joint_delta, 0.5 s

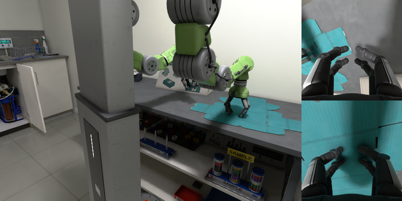R joints -10 8 46 44 138 121 46, 564 -116 18, 1 0 -100, -22 98 -1, 36, tips 18 -28 146, 18 24 146, -18 27 146, -18 -27 147. L joints -1 -12 68 58 128 151 33, 499 148 113, 0 -16 -99, 0 99 -16, 16, tips 18 16 147, 18 -16 146, -18 -16 146, -18 16 146. Torso joints 711. Base. Camera -358 -582 421, 57 75 -34, 80 -61 0

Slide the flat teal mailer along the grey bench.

R416457500558486524666514t500500501i500513502m500504501r500501500 L500502499499501500500501t500500500i500500500m500500500r500500500 B500500500
